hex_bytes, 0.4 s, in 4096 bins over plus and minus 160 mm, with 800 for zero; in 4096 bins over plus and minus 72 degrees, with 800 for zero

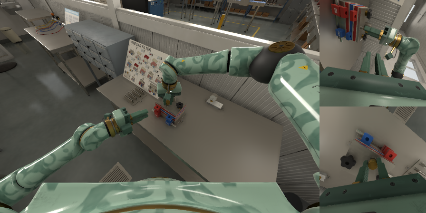R 44 450 378, 0 100 -1, -100 0 -9, 23. L -64 380 256, 81 18 56, 9 -98 18, 13. Base. Head 0 52. Camera 592, 0 79 61, 100 0 0

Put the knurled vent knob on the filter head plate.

80880787D800800800FF3800800800800800800E09800800800800800
